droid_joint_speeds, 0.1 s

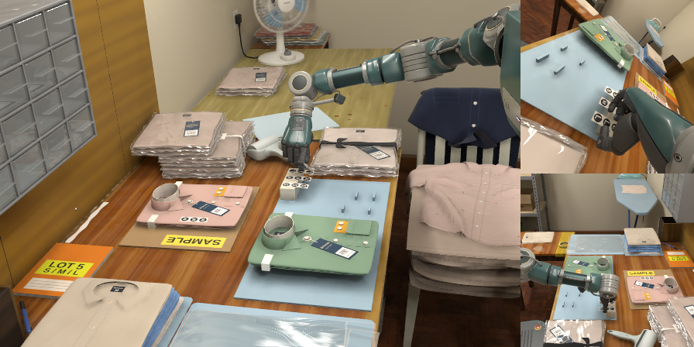R joints 44 59 -48 55 109 -80 -98, 510 -419 51, 0 0 -100, 18 98 0, 16, tips 17 25 106, 18 69 108, 6 44 74, -10 41 66, -22 38 59. Torso joints 732. Base. Camera 464 1166 796, 9 -90 -43, -100 -7 -7

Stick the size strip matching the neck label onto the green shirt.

[-0.04, -0.08, 0.00, -0.12, -0.02, 0.03, -0.09, 0.83, 0.000, 0.000, 0.000, 0.000, 0.000, 0.000, 0.000, 0.000, 0.000, 0.000, 0.000, 0.000, 0.000, 0.000, 0.000, 0.000, 0.000, 0.000, 0.00]
